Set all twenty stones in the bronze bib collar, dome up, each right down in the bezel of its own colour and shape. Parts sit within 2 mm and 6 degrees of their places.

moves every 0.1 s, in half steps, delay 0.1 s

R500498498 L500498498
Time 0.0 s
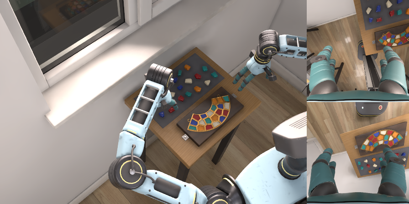C561 R604782437500600500410500456111t519434631i519566631m481566631r481434631e678734422 L510772396500600500589500545112t519566631i519434631m481434631r481566631e487729324

R500496498 L500494498
R500484498e498486502 L502484498e500486502
R502468498e498470502 L502468498e500468502
R502450498e498452500 L502450498e500450502
R502436498e498442500 L500436496e502442502
R502432498e498440500 L500432496e502440502
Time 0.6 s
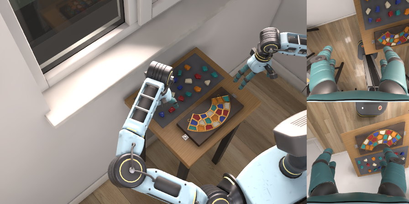C561 R604776437500600500410500456111t519434631i519566631m481566631r481434631e678728422 L510767396500600500590500545112t519566631i519434631m481434631r481566631e487723324

R500432498e496440500 L500432498e501440504
R500438496e498442502 L502438498e501442504
R500438498e498440502 L502438498e501442504
R500440498e498440500 L502440498e502442502
R502446498e498444500 L500446498e500446502
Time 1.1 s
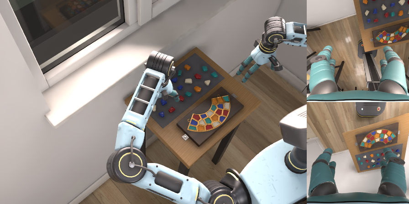C561 R604765437500600500410500456111t519434631i519566631m481566631r481434631e678718422 L510756396500600500590500545112t519566631i519434631m481434631r481566631e487714324

R502446496e498446502 L500446498e500446502
R502446496e498446502 L500446498e500444502
R500448498e498446502 L502448498e500444502
R500460498e498452502 L502460498e500452502
hold
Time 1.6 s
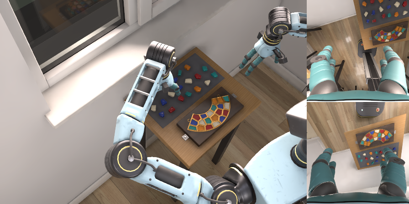C561 R604754437500600500410500456111t519434631i519566631m481566631r481434631e678707421 L510745396500600500590500545112t519566631i519434631m481434631r481566631e487703324

hold
hold
hold
hold
B501501504
B503505515
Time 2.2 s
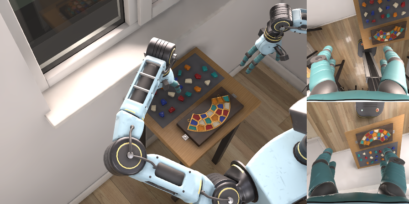C561 R604751437500600500410500456111t519434631i519566631m481566631r481434631e678703422 L510742396500600500589500545112t519566631i519434631m481434631r481566631e487699324

B505509531
B507514547
B509518559
B510521568
B511523573
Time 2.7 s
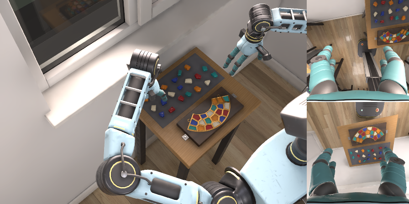C561 R579751435500600500418500443111t519434631i519566631m481566631r481434631e651703432 L492742381500600500582500557112t519566631i519434631m481434631r481566631e480699302

B511523575
B511522573
B510520568
B509518558
B508515546
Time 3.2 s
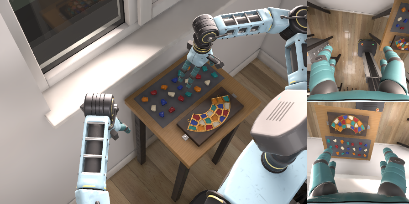C561 R537751422500600500435500424111t519434631i519566631m481566631r481434631e609703438 L467742347500600500564500576112t519566631i519434631m481434631r481566631e476699269

B505510532
B503505517
L508496503
hold
hold
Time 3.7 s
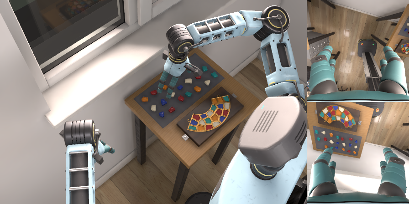C561 R525751416500600500442500419111t519434631i519566631m481566631r481434631e599703437 L461742335500600500558500581112t519566631i519434631m481434631r481566631e476699261

hold
hold
hold
hold
hold
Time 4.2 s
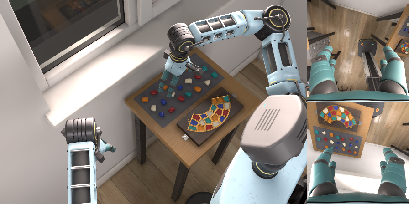C561 R525751416500600500442500419111t519434631i519566631m481566631r481434631e599703437 L461742336500600500558500581112t519566631i519434631m481434631r481566631e476699262

R504502502t500502500i500498500m500498500r500502500
R501508504t500512500i500488500m500488500r500512500
R499520512502496502500
R497536522503494506500t500511500i500489500m500489500r500511500
R498556536507492509500t500511499i500490499m500490499r500510499
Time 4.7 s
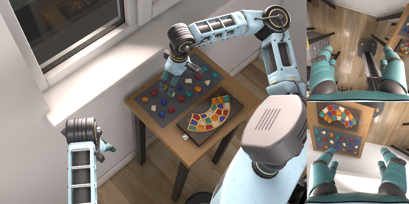C561 R525753417500600500442500418094t519445631i519556632m481556632r481444632e599704438 L462742336500600500558500581112t519566631i519434631m481434631r481566631e476699262

R496572548507490511500t500511500i500489500m500489500r500511500
R495582554508488513500t500511500i500489500m500489500r500511500
R495588558508486513500t500512500i500488500m500488500r500512500
R493590560510486515500t500512500i500489500m500489500r500511500
R493590560508486515500t500512500i500489500m500489500r500511500
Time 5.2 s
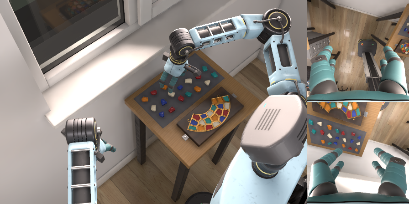C561 R524768427492600504449500414064t519461631i519541631m481541631r481459631e604712440 L462742336500600500558500581112t519566631i519434631m481434631r481566631e476699262

R493590560508486515500t500512500i500488500m500488500r500512500
R493590558508486515500t500512500i500488500m500488500r500512500
R493590558508486515500t500505500i500488500m500488500r500512500e512530503
R493590560508486515500t500506500i500494500m500494500r500506500e508530503
R493590560508486515500i500494500m500494500r500506500e504530502
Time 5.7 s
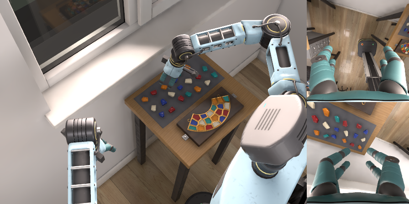C561 R521786439482598508457500410032t519476631i519525632m481525632r481475632e607719441 L462742336500600500558500581112t519566631i519434631m481434631r481566631e476699262

R493590560508486517500t500505499i500494498m500494498r500506498e502534502
R495590558508486517500t500511497i500483495m500483495r500517495e502532500
R495590558508486517500t500501500i500498500m500498500r500502500
R495588558506486517500t500498501i500502501m500502501r500498501
R493586558506488517500
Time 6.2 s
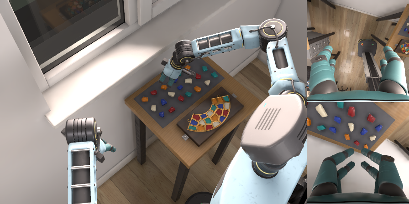C561 R520804451471595510466500406014t519484630i519515629m481515629r481485629e607725441 L462742336500600500558500581112t519566631i519434631m481434631r481566631e476699262

R493582556506488515500
R494576550506490515500
R495564540505490511500
R497552528503494508500
R498544516
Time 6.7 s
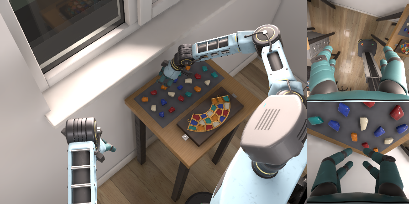C561 R518819461463592510474500404023t519480631i519520631m481520631r481480631e604732441 L462742336500600500558500581112t519566631i519434631m481434631r481566631e476699262

R499540506501498504500
R500534502
R502528500
R500520498
R502512498
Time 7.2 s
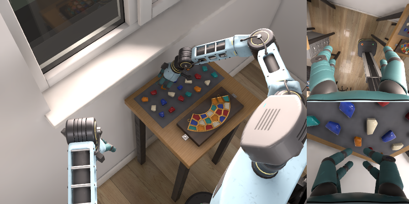C561 R518826463460591510475500403023t519480631i519520631m481520631r481480631e602735440 L462742336500600500558500581112t519566631i519434631m481434631r481566631e476699262

hold
hold
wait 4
R502498496
hold
hold
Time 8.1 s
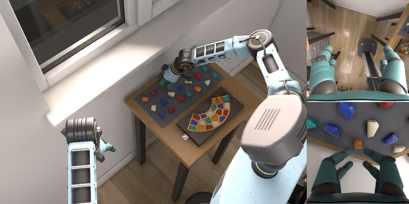C561 R518828463460591510475500403023t519480631i519520631m481520631r481480631e602735440 L462742336500600500558500581112t519566631i519434631m481434631r481566631e476699262

hold
R498506498
R498516498
R498524498
R500526498
R500522498
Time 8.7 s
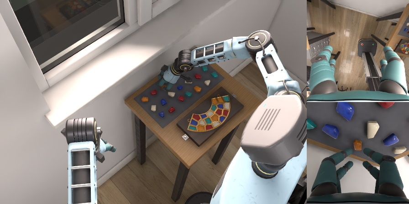C561 R517830463460591510475500403023t519480631i519520631m481520631r481480631e600737440 L462742336500600500558500581112t519566631i519434631m481434631r481566631e476699262

R500518498
R502512498
R502508498
R502504498
hold
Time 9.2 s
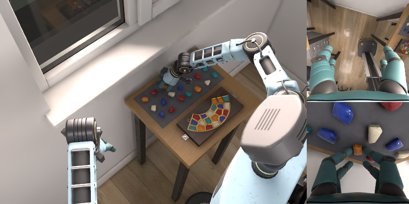C561 R517834463460591510475500403023t519480631i519520631m481520631r481480631e599739439 L462742336500600500558500581112t519566631i519434631m481434631r481566631e476699262

hold
Rt500499500
hold
R502498498
R502494498
R502496498t500499500
Rt500501500i500499500m500499500r500501500
R500500498500498500500
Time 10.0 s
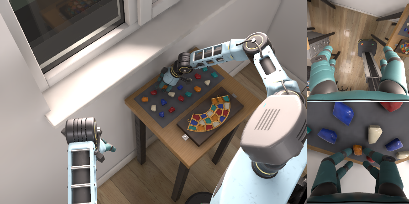C561 R517833463460591510475500403024t518479631i519520631m481520631r481480631e600738439 L462742336500600500558500581112t519566631i519434631m481434631r481566631e476699262

Rt500505500i500495500m500495500r500505500
Rt500505500
R502500498500500500500t500505500i500495500m500495500r500505500
Rt500501499i500498499m500498499r500502499
Rt500503499i500496499m500497499r500503499
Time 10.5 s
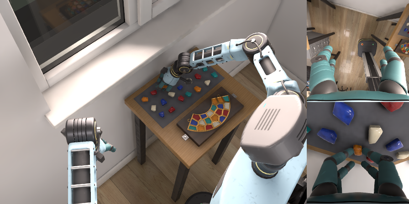C561 R517834463460591510475500403016t518484631i519516631m481515631r481485631e599739439 L462742336500600500558500581112t519566631i519434631m481434631r481566631e476699262

R500500496i500496498e504514497
Rt500504499i500495498m500497499r500503499e513534494
Re524548489
Ri500495499e528556485
R504498500e526558483
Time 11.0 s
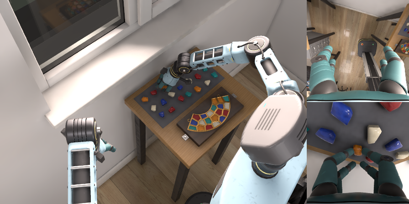C561 R517834462461591510476500403015t518484631i519516631m481512630r481488630e602744438 L462742336500600500558500581112t519566631i519434631m481434631r481566631e476699262

Re525560479
Re521562476
Re518564472
R502498500e512566467
Re509566463
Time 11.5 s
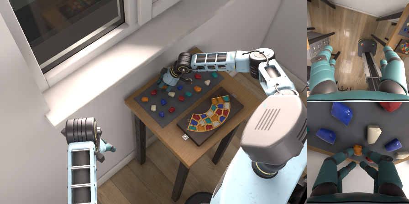C561 R517834462461591509476500403015t518485631i519516631m481512630r481488630e607756434 L462742336500600500558500581112t519566631i519434631m481434631r481566631e476699262

Re503568458
Re500570454
Re493570447
Re485570442
R504498500e482558447
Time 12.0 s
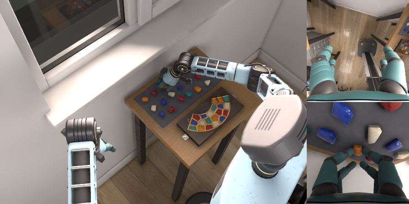C561 R517833462460591509476499403015t518485631i519516631m481512630r481488630e607769424 L462742336500600500558500581112t519566631i519434631m481434631r481566631e476699262

R504494500e488538464
R504482500
R502468498
R510454497502506500500
R525446493500512500500
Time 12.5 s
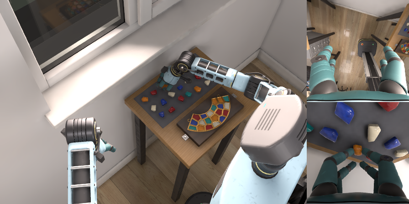C561 R518830462461591510475500403015t518485631i519516631m481512630r481488630e607774421 L462742336500600500558500581112t519566631i519434631m481434631r481566631e476699262

R548450486500522500500
R575462479500534500500
R598476474500544500500
R613488470500550500500
R619494466500552500500
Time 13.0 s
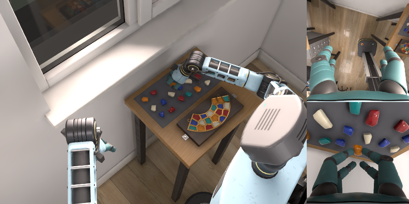C561 R530823459463591518457500410015t518485631i519516631m481512630r481488630e619772420 L462742336500600500558500581112t519566631i519434631m481434631r481566631e476699262

R621498465500554500500
R621500465500556500500e598484456
R623500465498556500500e591486447
R625500467498556500500
R625500467500556500500
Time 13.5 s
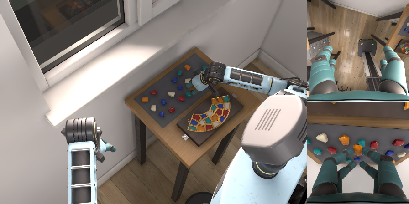C561 R556823453472591530425499434015t518485631i519516631m481512630r481488630e643769410 L462742336500600500558500581112t519566631i519434631m481434631r481566631e476699262

R625500467500556498500
R623500467500554498500
R611502469500550498500
R590504475500540498500e543490431
R565510482500530498500e526494451
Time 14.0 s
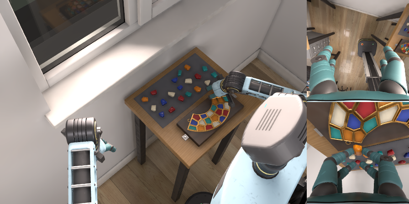C561 R576823447483591537408499461015t518485631i519516631m481512630r481488630e654767397 L462742336500600500558500581112t519566631i519434631m481434631r481566631e476699262

R538514489
R519518494
R508518497
R504514499
R502508498
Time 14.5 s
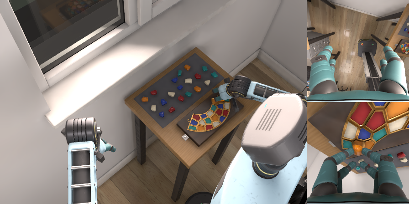C561 R583826446488591539405500470015t518485631i519516631m481512630r481488630e658767390 L462742336500600500558500581112t519566631i519434631m481434631r481566631e476699262

R500504498
hold
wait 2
R500500498500498500500
R498502498500496500500
R498506498
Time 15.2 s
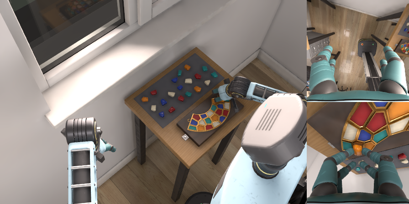C561 R583827445488591539405500470015t518485631i519516631m481512630r481488630e657767390 L462742336500600500558500581112t519566631i519434631m481434631r481566631e476699262

R498508498t500502500
R500508498t500501500i500498500
R500508498t500499500i500501500m500501500r500499500
Rt500498500i500503500m500503500r500497500
hold
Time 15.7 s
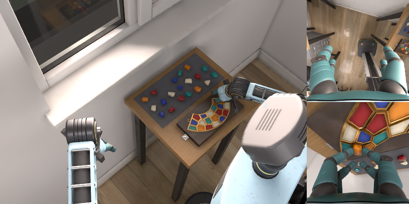C561 R582828445487591539405500468017t518484631i519517632m481512630r481488630e657767390 L462742336500600500558500581112t519566631i519434631m481434631r481566631e476699262

R502492498
R504482499m500503501r500497501
R510476503m500503501r500497501
R515476506m500503501r500497501
R521482511
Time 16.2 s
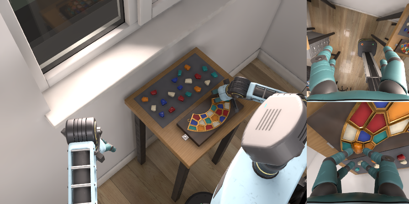C561 R583826446487591538405500468020t518482631i519519631m481516630r481484630e658766390 L462742336500600500558500581112t519566631i519434631m481434631r481566631e476699262

R525492511m500502501r500498501e514484498
R521502511
R515508508
R508508503
hold
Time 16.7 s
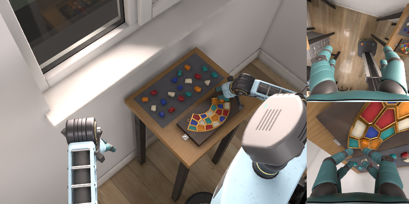C561 R586825448487591538405500468020t518482631i519519631m481518631r481482631e660765390 L462742336500600500558500581112t519566631i519434631m481434631r481566631e476699262

hold
hold
R502502498i500499500
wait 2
R502500498
R502496498
R500490502500496500500
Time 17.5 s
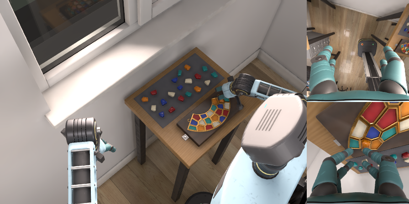C561 R586825448487591538405500468019t518482631i519518631m481518631r481482631e660764389 L462742336500600500558500581112t519566631i519434631m481434631r481566631e476699262

R497484506500488500500t500494500i500505500m500505500r500495500
R494484519500470500500i500506500m500506500r500494500
R490486533500448500500
R484492550500422500500e510442566
R480496566500400500500e499446574
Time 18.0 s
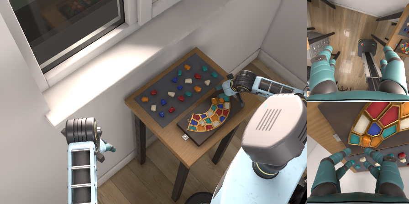C561 R585823451481592535412500452030t518477631i519523631m481523631r481477631e661760395 L462742336500600500558500581112t519566631i519434631m481434631r481566631e476699262

R476498576500386502500e487446587
R474496581502378502500
R476496582502374502500
R476494580501374504500
R478494576501380504500e421462603
